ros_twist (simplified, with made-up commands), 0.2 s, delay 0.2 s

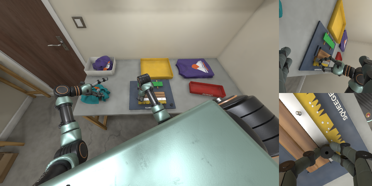R 455 -216 861, 0 0 -100, -56 83 0, 16, tips 0 -16 144, 12 16 146, -12 17 146. L 578 39 1008, 17 -85 -50, 10 -49 86, 126, tips 0 75 145, 12 -74 147, -12 -74 147. Base. Camera 117 -29 1554, 48 -23 -85, -42 -91 0

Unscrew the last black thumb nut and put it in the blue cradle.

right_twist: {linear: {x: 0.002, y: -0.001, z: 0.002}, angular: {x: -0.01, y: -0.03, z: 1.18}}
right_gripper: {position: 0.020}
right_thumb: {thumb_x: 0.000, thumb_y: -0.053, thumb_z: 0.016}
right_index: {index_x: 0.000, index_y: 0.038, index_z: 0.011}
right_middle: {middle_x: 0.000, middle_y: 0.047, middle_z: 0.012}
left_twist: {linear: {x: 0.000, y: 0.000, z: 0.000}, angular: {x: 0.00, y: 0.00, z: 0.00}}
left_gripper: {position: 0.126}
left_thumb: {thumb_x: 0.000, thumb_y: 0.000, thumb_z: 0.000}
left_index: {index_x: 0.000, index_y: 0.000, index_z: 0.000}
left_middle: {middle_x: 0.000, middle_y: 0.000, middle_z: 0.000}
cmd_vel: {linear: {x: 0.000, y: 0.000}, angular: {z: 0.00}}
